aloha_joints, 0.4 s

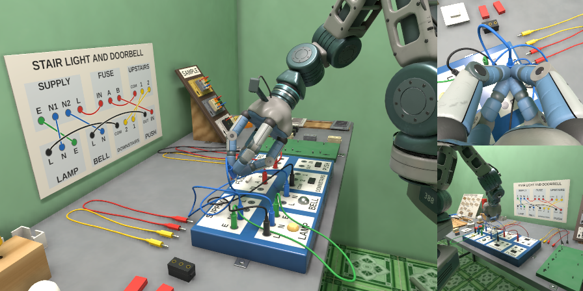R joints -5 82 15 137 -52 27 51, 510 -144 137, 66 29 -70, -6 -90 -43, 1, tips 0 -12 159, 13 0 160, 0 8 158, -10 0 157. Torso joints 573. Base. Camera 651 449 396, -16 -93 -33, -98 18 -5
[-0.089, 1.437, 0.257, 2.391, -0.913, 0.472, 0.898, 0.01, 0.000, -0.012, 0.159, 0.013, 0.000, 0.160, 0.000, 0.008, 0.158, -0.010, 0.000, 0.157, 0.573, 0.000, 0.000, 0.000]

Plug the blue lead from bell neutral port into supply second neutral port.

[-0.122, 1.512, 0.486, 2.365, -0.900, 0.385, 0.843, 0.00, 0.000, 0.011, 0.144, -0.021, 0.000, 0.136, 0.000, -0.021, 0.136, 0.018, 0.000, 0.137, 0.573, 0.000, 0.000, 0.000]
